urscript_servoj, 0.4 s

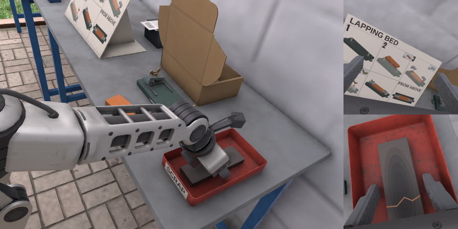R joints 55 72 -71 72 -100 38 7, 537 -535 873, 57 -5 -82, -9 -100 0, 68. L joints 17 74 20 135 69 -68 -129, 439 305 1221, 91 -21 -37, -9 -94 32, 110. Torso joints 436. Camera 174 -745 1335, 52 55 -65, 80 -59 14
servoj([0.9535, 1.2548, -1.2376, 1.2551, -1.7368, 0.6619, 0.1155]) # right
rq_move(98) # right
servoj([0.2915, 1.2870, 0.3428, 2.3608, 1.1992, -1.1916, -2.2433]) # left
rq_move(0) # left
set_torso([0.436])

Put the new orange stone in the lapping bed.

servoj([1.0083, 1.3139, -1.1904, 1.3325, -1.6539, 0.7675, -0.0186]) # right
rq_move(80) # right
servoj([0.2926, 1.2883, 0.3412, 2.3605, 1.1992, -1.1907, -2.2425]) # left
